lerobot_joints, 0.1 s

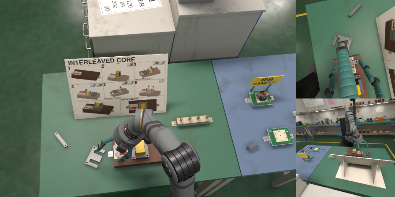R joints 53 -29 11 120 19 53 -137, 504 -147 874, 28 31 -91, 94 -26 21, 98. Torso joints 614. Base. Camera 211 92 2088, 23 -38 -89, -79 -61 5
{"j1.pos": 52.5, "j2.pos": -29.4, "j3.pos": 10.6, "j4.pos": 119.9, "j5.pos": 19.0, "j6.pos": 53.4, "j7.pos": -136.8, "grip.pos": 77, "t1.pos": 613.7, "forward.pos": 0.0, "left.pos": 0.0, "turn_left.pos": 0.0}

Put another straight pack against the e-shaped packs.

{"j1.pos": 56.7, "j2.pos": -28.5, "j3.pos": 8.6, "j4.pos": 121.2, "j5.pos": 17.1, "j6.pos": 55.9, "j7.pos": -139.7, "grip.pos": 67, "t1.pos": 613.7, "forward.pos": 0.0, "left.pos": 0.0, "turn_left.pos": 0.0}
